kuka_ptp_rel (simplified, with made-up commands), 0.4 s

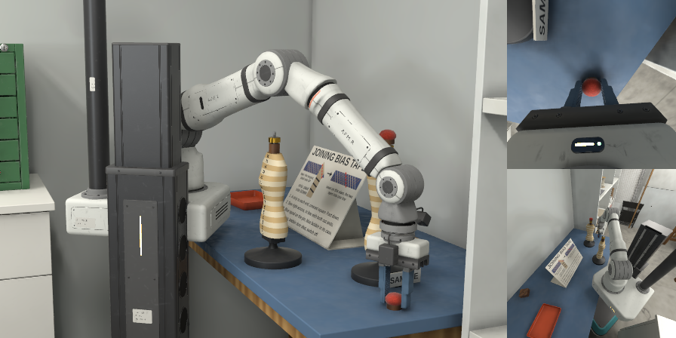R joints 125 63 65 0 52 83, -339 -562 19, 0 0 -100, -47 -88 0, 34. Torso joints 486. Base. Camera -1707 -550 495, 97 19 -17, 19 -98 1

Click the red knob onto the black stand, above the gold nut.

PTP_REL {A1 1.46, A2 -9.42, A3 9.61, A4 0.51, A5 -0.22, A6 -9.25}
GRIP(0.0)
